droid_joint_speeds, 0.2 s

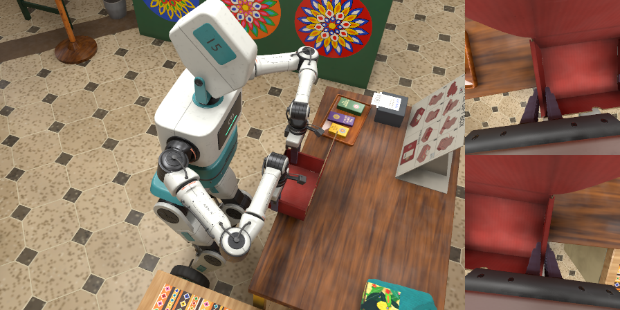R joints 76 32 -81 122 -101 96 91, 351 -87 868, 4 2 -100, -4 -100 -2, 9. L joints 82 43 -84 126 -97 93 81, 356 140 882, 4 -1 -100, -4 -100 1, 16. Torso joints 330. Base. Camera 544 -918 2233, -25 57 -78, 93 37 -2

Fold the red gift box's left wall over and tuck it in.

[0.00, 0.00, 0.00, 0.00, 0.00, 0.00, 0.00, 0.95, 0.00, -0.01, 0.00, 0.00, 0.00, 0.00, -0.02, 0.92, 0.000, 0.000, 0.000, 0.00]
